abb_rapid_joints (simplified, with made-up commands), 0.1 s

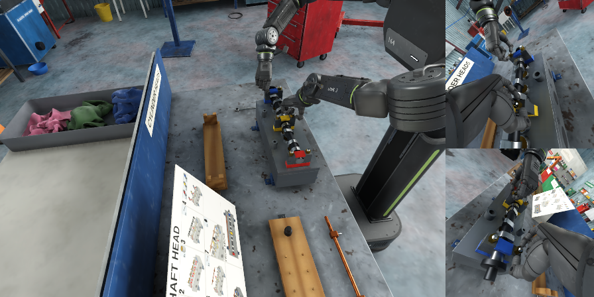R joints 86 54 -109 97 112 -40 -47, 499 -180 179, 0 -2 -100, 25 97 -2, 11, tips 14 23 90, 14 56 92, 6 37 58, -8 34 51, -18 33 46. L joints 91 31 -117 112 57 -34 38, 442 0 176, -2 2 -100, -49 87 3, 11, tips 14 -22 90, 15 -55 92, 6 -36 62, -8 -34 53, -18 -32 48. Torso joints 853. Base. Camera 710 674 773, 0 -68 -73, -99 9 -9
T_ROB_R: MoveAbsJ [85.7,53.9,-108.6,97.3,111.6,-39.6,-47.3], v10, fine, tool0;
T_ROB_R: g_MoveTo 11.0;
T_ROB_R: Set_thumb [14.4,23.1,89.9];
T_ROB_R: Set_index [14.5,56.1,91.7];
T_ROB_R: Set_middle [5.6,37.4,57.8];
T_ROB_R: Set_ring [-8.2,33.8,50.8];
T_ROB_R: Set_little [-17.8,33.2,46.1];
T_ROB_L: MoveAbsJ [90.8,31.0,-117.0,112.1,57.4,-33.8,37.7], v10, fine, tool0;
T_ROB_L: g_MoveTo 10.7;
T_ROB_L: Set_thumb [14.4,-22.5,90.5];
T_ROB_L: Set_index [14.7,-55.5,91.9];
T_ROB_L: Set_middle [5.7,-36.1,61.9];
T_ROB_L: Set_ring [-8.2,-34.1,52.9];
T_ROB_L: Set_little [-17.7,-32.1,48.2];
Set_torso [852.6];
Set_base [0.0,0.0,0.0];

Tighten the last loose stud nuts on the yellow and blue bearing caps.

T_ROB_R: MoveAbsJ [81.0,45.3,-101.0,81.9,125.3,-64.6,-87.1], v800, fine, tool0;
T_ROB_R: g_MoveTo 4.1;
T_ROB_R: Set_thumb [14.4,26.6,90.8];
T_ROB_R: Set_index [14.5,51.7,91.7];
T_ROB_R: Set_middle [5.6,36.1,62.7];
T_ROB_R: Set_ring [-8.2,33.6,55.8];
T_ROB_R: Set_little [-17.3,32.7,49.8];
T_ROB_L: MoveAbsJ [80.1,29.4,-106.2,118.0,34.2,-64.5,79.3], v500, fine, tool0;
T_ROB_L: g_MoveTo 3.4;
T_ROB_L: Set_thumb [14.4,-26.9,90.4];
T_ROB_L: Set_index [14.8,-51.1,91.9];
T_ROB_L: Set_middle [5.7,-36.2,62.0];
T_ROB_L: Set_ring [-8.2,-34.2,55.8];
T_ROB_L: Set_little [-18.0,-32.9,49.9];
Set_base [0.1,0.1,0.0];
